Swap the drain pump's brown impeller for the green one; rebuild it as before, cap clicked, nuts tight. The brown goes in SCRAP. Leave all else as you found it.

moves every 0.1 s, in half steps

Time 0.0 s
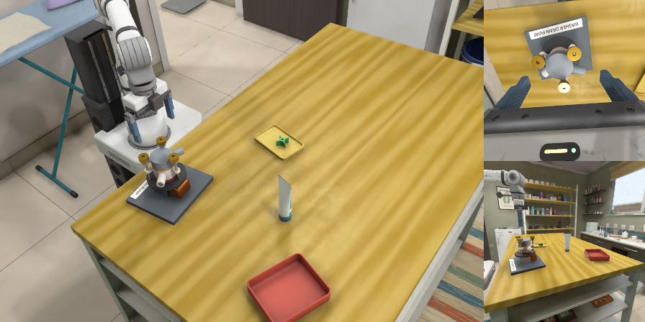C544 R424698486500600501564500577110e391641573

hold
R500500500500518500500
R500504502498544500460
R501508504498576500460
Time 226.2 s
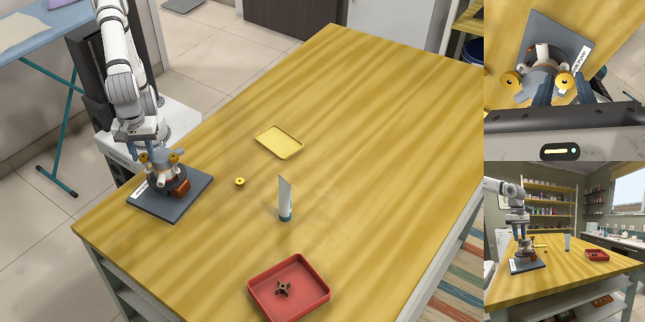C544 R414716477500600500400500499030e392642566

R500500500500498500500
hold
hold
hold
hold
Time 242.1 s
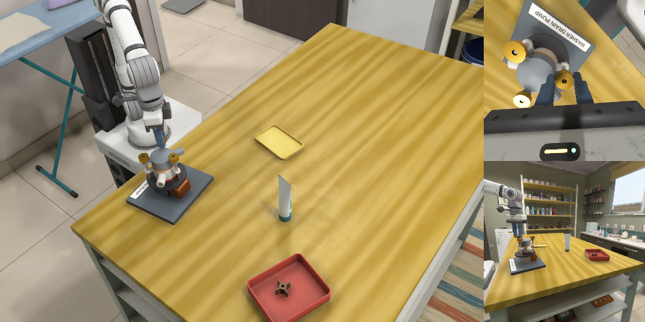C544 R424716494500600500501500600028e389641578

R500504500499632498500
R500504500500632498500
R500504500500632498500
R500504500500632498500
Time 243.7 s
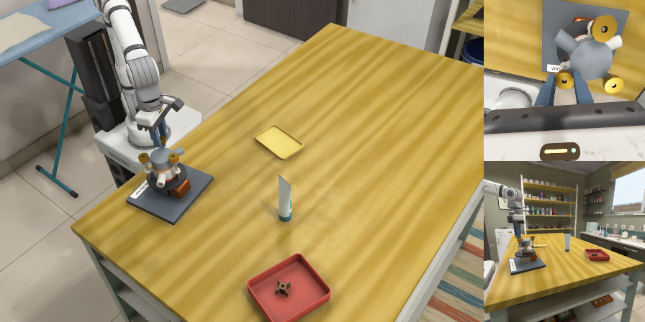C544 R424716494500600501456500410028e389641578

R502502499498624500500
R502502499498582500500
R500502498500536500500
hold
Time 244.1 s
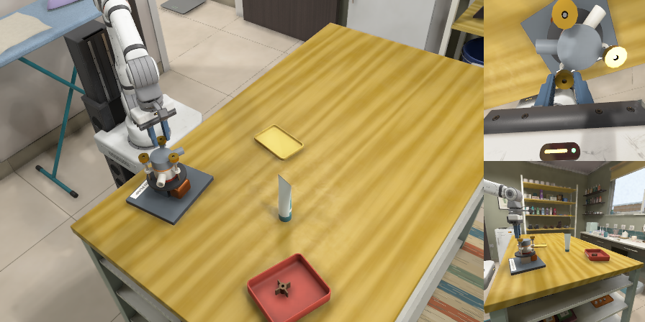C544 R424716494500600500419500441028e389641578

hold
R500502498500500500510
R500502498500500500509
hold
hold
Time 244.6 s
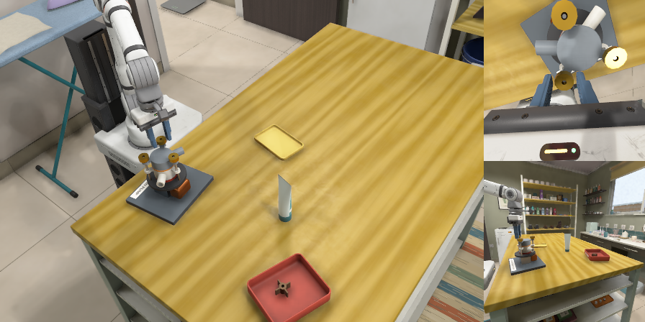C544 R424717494500600500419500441037e389641578

R500498500500492500500
R500498502500452500500
R500496500500408500500
R500496500498380500500
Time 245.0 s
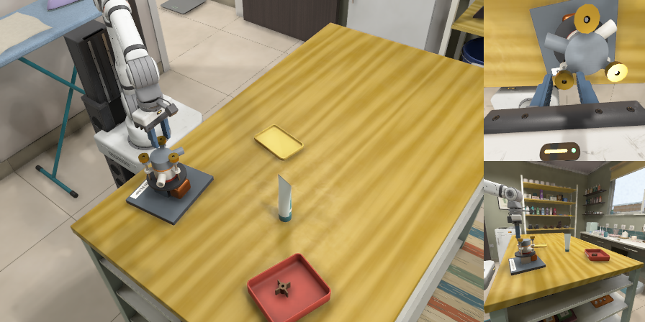C544 R424716494500600500449500414037e389641578

R500498500498372500500
R500500500500370502500
R500500500500370502500
R500500500500370502500
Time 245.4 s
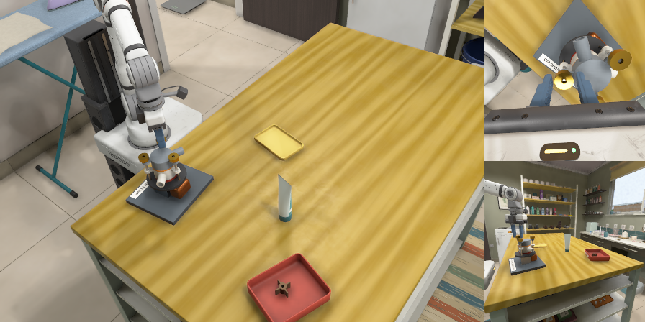C544 R424716494500600500535500406037e389641579

R500500500500368500500
R500500500500368500500
R500500500500370502500
R500500500500370502500
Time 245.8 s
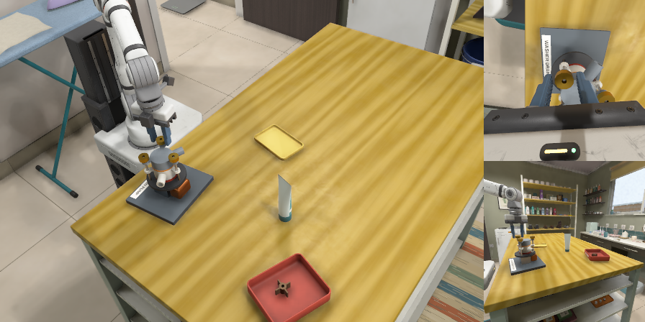C544 R424716494500600500595500470037e389641579

R500498500500370502500
R500500500500370500500
R500500500500370500500
R500500500500368502500
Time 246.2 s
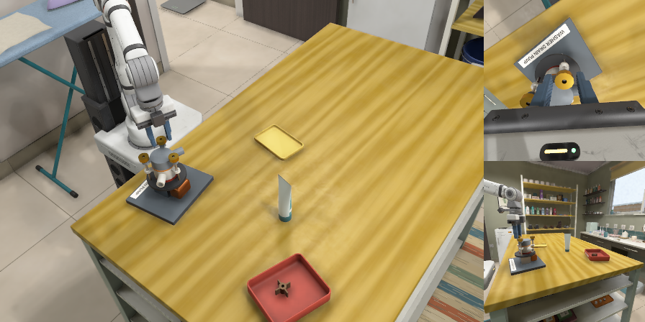C544 R424716494500600500583500556037e389641579

R500500500500368502500
R500500500500370502500
R500500500500370500500
R500500500500370500500
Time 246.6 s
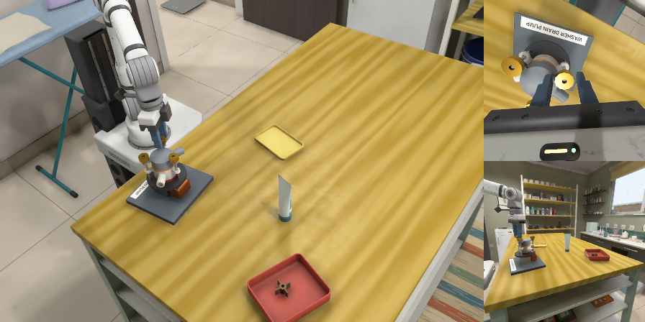C544 R424716494500600500508500600037e389641578

R500500500500370502500
R500500500500370502500
R500498500500370500500
R500500500500370500500
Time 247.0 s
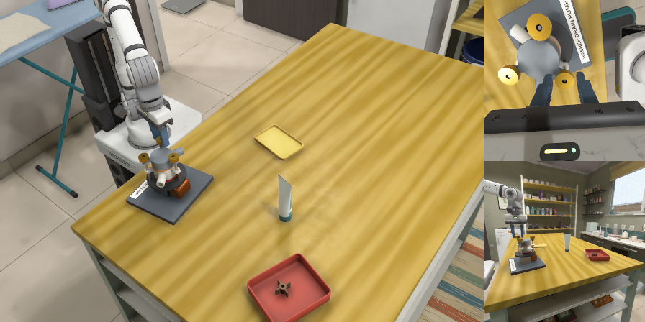C544 R424716494500600500427500568037e389641578

R500500500498368500500
R500500500498368501500
R500498500500378502463
R500500500500420500500
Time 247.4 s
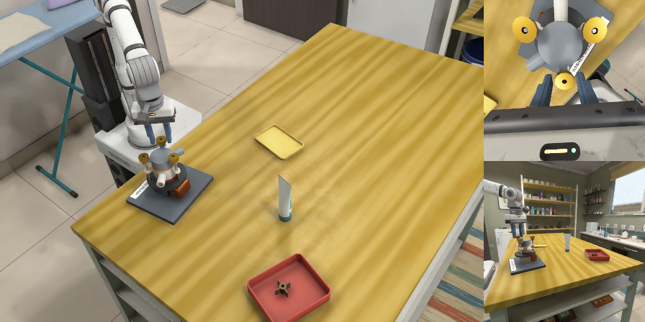C544 R424716494499600500401499489033e389641579

R500500500500466500500
hold
R500500500500500500500
hold
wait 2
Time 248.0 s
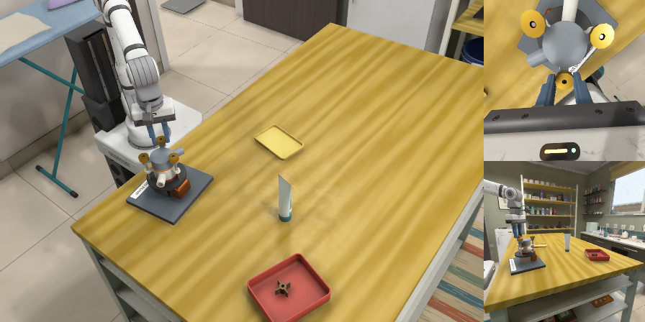C544 R424716494500600500402500483026e389641579

R500500500500548500500
R500500500500596500500
R500500500500626498500
R500500500500628498500
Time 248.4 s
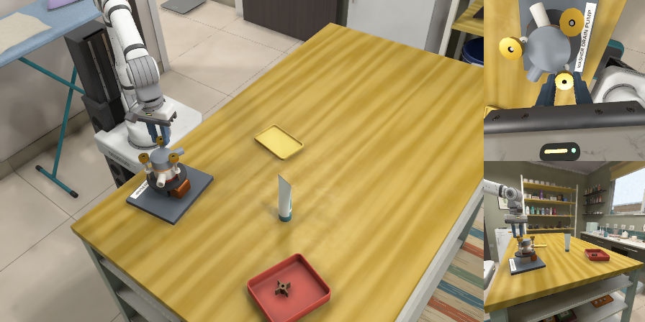C544 R424716494499600500411500545026e389641579

R500500500500630498500
R500500500500630498500
R500500500500632498500
R502500500499632498500
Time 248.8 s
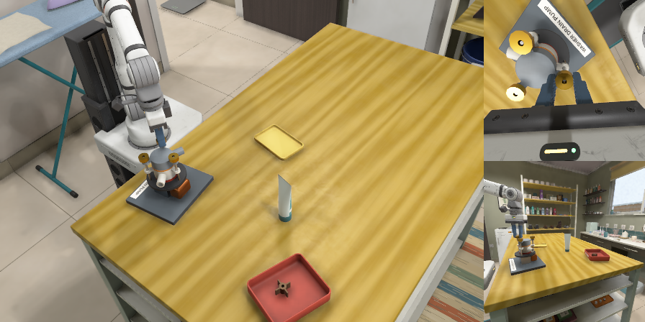C544 R424716494499600500479500598026e389641578

R502500500499630498500
R502500500499630498500
R502498500499630498500
R500498498499630498500
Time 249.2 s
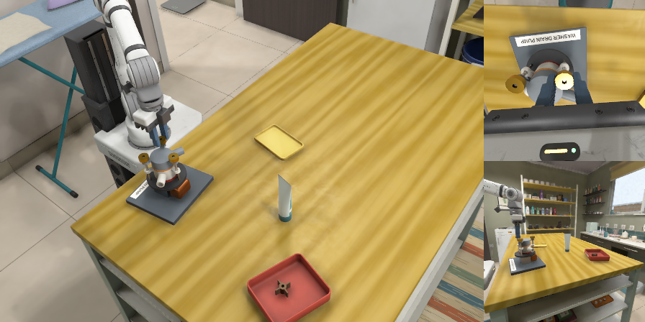C544 R424716494499600501563500577026e389641578

R500498498499630498500
R500498498497632497500
R500498498497632497500
R500498498499630498500
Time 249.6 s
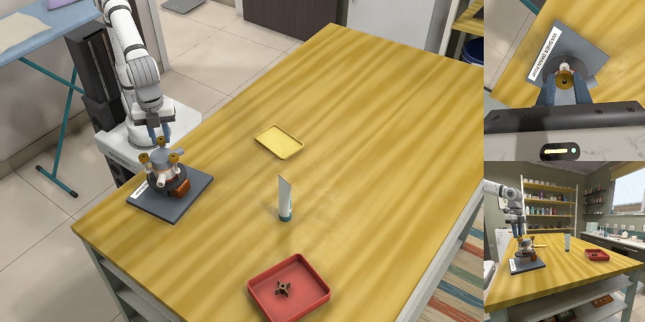C544 R424716494500600501600500498026e389641578

R500498498498630500500
R500498498498630500500
R500498498499632498500
R500498498499632498500
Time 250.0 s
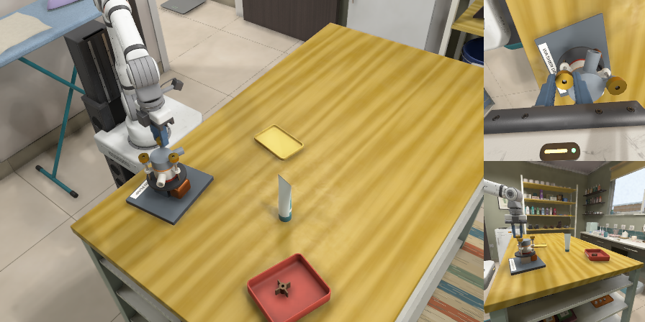C544 R424716494500600501561501420026e389641578

R500498500498630500500
R500498500498630500500
R500498500499630498500
R500498500499632498500
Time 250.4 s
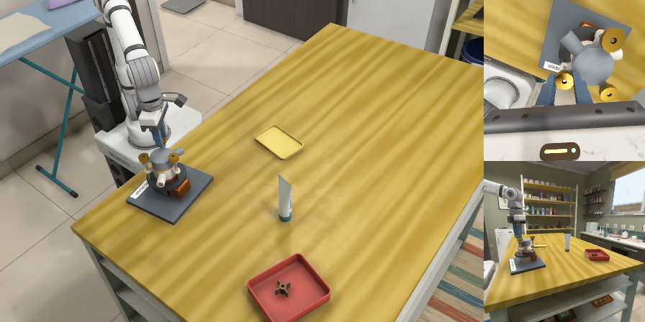C544 R424716494500600501476500403026e389641578

R500498500498630500500
R500498500498622500500
R500498500498580500500
R500498500498536500500
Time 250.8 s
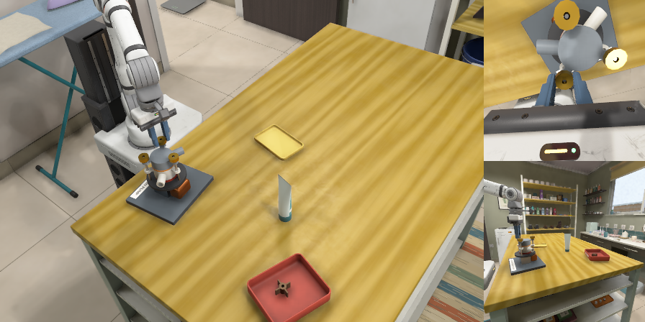C544 R424716494500600500420500441026e389641578

hold
hold
R500498500498498500511
hold
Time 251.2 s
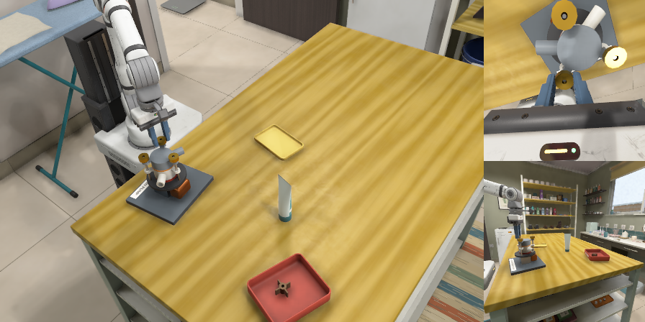C544 R424716494500600500419500441031e389641578

hold
hold
R500500500500492500500
R500500500500452500500
